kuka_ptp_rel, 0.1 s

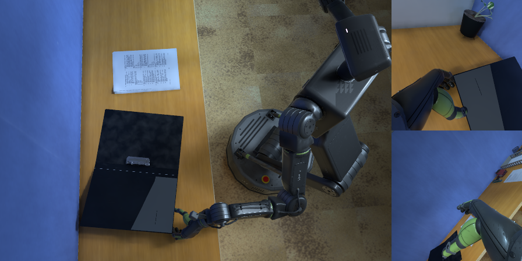R joints 54 41 -10 126 -100 64 -84, 424 -96 1211, 0 100 -10, 100 0 -1, 96, tips 15 -12 123, 21 106 124, 4 106 125, -13 107 122, -28 104 102. L joints -42 28 72 104 42 -63 91, 159 721 801, 75 9 -66, 39 -86 32, 60, tips 15 -9 124, 21 -84 125, 4 -84 125, -13 -84 121, -27 -87 109. Torso joints 332. Camera 114 762 2112, 16 -27 -95, -77 -64 6

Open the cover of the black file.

L: PTP_REL {A1 -0.63, A2 -1.08, A3 0.67, A4 0.83, A5 0.63, A6 0.00, A7 -0.58}
L: GRIP(60.3)
